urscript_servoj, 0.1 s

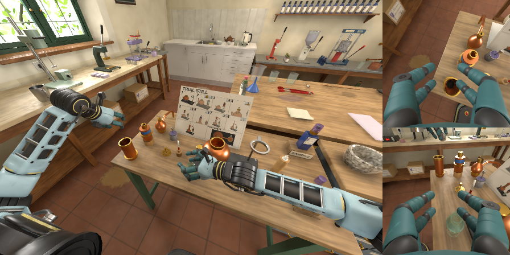R joints 66 35 -91 116 -134 21 -68, 411 124 145, 24 88 -40, 97 -26 0, 41, tips 18 -29 131, 19 29 131, -19 29 131, -19 -29 131. L joints -2 61 26 116 -125 91 -66, 477 482 218, 55 15 -82, 26 -97 0, 40, tips 19 28 131, 19 -28 131, -19 -28 131, -19 28 131. Torso joints 680. Base. Head 16 41. Camera 134 25 588, 72 21 -66, 27 -96 0
servoj([1.1523, 0.6059, -1.5885, 2.0242, -2.3419, 0.3584, -1.1907]) # right
rq_move(161) # right
set_thumb([0.018, -0.029, 0.131]) # right
set_index([0.019, 0.029, 0.131]) # right
set_middle([-0.019, 0.029, 0.131]) # right
set_ring([-0.019, -0.029, 0.131]) # right
servoj([-0.0312, 1.0622, 0.4595, 2.0306, -2.1828, 1.5834, -1.1568]) # left
rq_move(164) # left
set_thumb([0.019, 0.028, 0.131]) # left
set_index([0.019, -0.028, 0.131]) # left
set_middle([-0.019, -0.028, 0.131]) # left
set_ring([-0.019, 0.028, 0.131]) # left
set_torso([0.680])
set_base([0.000, 0.000, 0.0000])
set_head([0.2775, 0.7165])

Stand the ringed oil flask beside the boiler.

servoj([1.0301, 0.7135, -1.4856, 2.1337, -2.4908, 0.4444, -1.1003]) # right
servoj([-0.0314, 1.0621, 0.4598, 2.0319, -2.1831, 1.5842, -1.1560]) # left
set_ring([-0.019, 0.029, 0.131]) # left
set_base([0.000, 0.000, 0.0001])
set_head([0.2758, 0.7169])
